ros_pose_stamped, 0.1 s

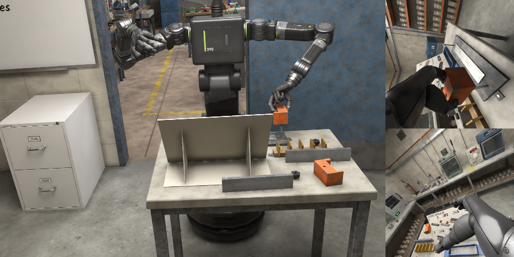R 551 -211 486, 14 91 -38, 99 -15 -1, 96, tips 15 -12 123, 21 106 124, 4 106 125, -13 107 122, -28 104 102. L 462 298 146, 65 4 -76, -5 100 0, 34, tips 16 -22 124, 25 -71 125, 7 -72 125, -10 -43 56, -22 -42 51. Base. Camera 2041 114 765, -91 -13 -40, -11 99 -7
right_pose: {position: {x: 0.5508, y: -0.2105, z: 0.4861}, orientation: {x: -0.632, y: -0.540, z: -0.420, w: 0.363}}
right_gripper: {position: 0.0960}
right_thumb: {thumb_x: 0.0149, thumb_y: -0.0120, thumb_z: 0.1231}
right_index: {index_x: 0.0211, index_y: 0.1056, index_z: 0.1242}
right_middle: {middle_x: 0.0039, middle_y: 0.1063, middle_z: 0.1253}
right_ring: {ring_x: -0.0125, ring_y: 0.1067, ring_z: 0.1216}
right_little: {little_x: -0.0281, little_y: 0.1044, little_z: 0.1022}
left_pose: {position: {x: 0.4625, y: 0.2984, z: 0.1461}, orientation: {x: -0.023, y: 0.936, z: 0.011, w: 0.350}}
left_gripper: {position: 0.0344}
left_thumb: {thumb_x: 0.0160, thumb_y: -0.0222, thumb_z: 0.1242}
left_index: {index_x: 0.0248, index_y: -0.0715, index_z: 0.1253}
left_middle: {middle_x: 0.0074, middle_y: -0.0718, middle_z: 0.1252}
left_ring: {ring_x: -0.0100, ring_y: -0.0425, ring_z: 0.0560}
left_little: {little_x: -0.0217, little_y: -0.0420, little_z: 0.0509}
base: {forward: 0.0000, left: 0.0000, turn_left: 0.000}

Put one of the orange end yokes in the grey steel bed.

right_pose: {position: {x: 0.5507, y: -0.2108, z: 0.4860}, orientation: {x: -0.632, y: -0.540, z: -0.421, w: 0.363}}
left_pose: {position: {x: 0.4616, y: 0.2964, z: 0.1458}, orientation: {x: -0.035, y: 0.936, z: 0.007, w: 0.349}}
left_gripper: {position: 0.0193}
left_thumb: {thumb_x: 0.0180, thumb_y: -0.0532, thumb_z: 0.1141}
left_index: {index_x: 0.0225, index_y: -0.0557, index_z: 0.1213}
left_middle: {middle_x: 0.0061, middle_y: -0.0568, middle_z: 0.1194}
left_ring: {ring_x: -0.0105, ring_y: -0.0420, ring_z: 0.0565}
left_little: {little_x: -0.0211, little_y: -0.0412, little_z: 0.0516}
